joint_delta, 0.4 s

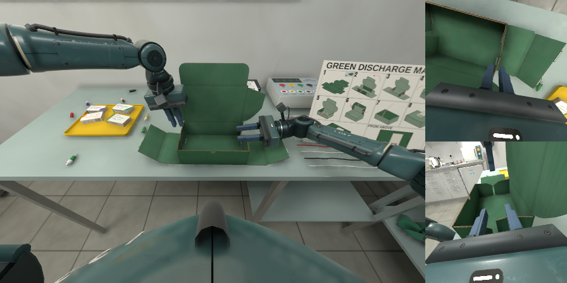R joints 62 49 -80 83 -19 53 -105, 502 -101 75, 3 98 -17, 100 -2 9, 38. L joints 113 31 -115 90 114 -70 51, 506 120 122, 3 -14 -99, 1 99 -14, 13. Torso joints 359. Base. Head 0 46. Camera 109 0 438, 70 0 -72, 0 -100 0

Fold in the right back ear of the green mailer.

R494498495497496498495500 L496669502505527503347500 B500500500
